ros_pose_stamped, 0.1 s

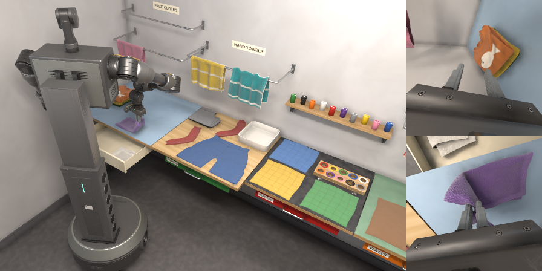R 390 -183 870, 15 7 -99, 49 86 13, 9. L 632 83 1005, 85 -14 -50, -49 13 -86, 45. Base. Camera -1396 -762 2112, 80 6 -60, 9 -100 3
right_pose: {position: {x: 0.3902, y: -0.1829, z: 0.8696}, orientation: {x: 0.257, y: 0.963, z: 0.053, w: 0.062}}
right_gripper: {position: 0.0091}
left_pose: {position: {x: 0.6320, y: 0.0827, z: 1.0054}, orientation: {x: -0.545, y: 0.673, z: -0.371, w: 0.334}}
left_gripper: {position: 0.0452}
base: {forward: 0.0000, left: 0.0000, turn_left: 0.000}

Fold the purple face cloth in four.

right_pose: {position: {x: 0.4053, y: -0.1571, z: 0.8766}, orientation: {x: 0.258, y: 0.963, z: 0.050, w: 0.060}}
right_gripper: {position: 0.0076}
left_pose: {position: {x: 0.6317, y: 0.0824, z: 1.0054}, orientation: {x: -0.545, y: 0.673, z: -0.371, w: 0.334}}
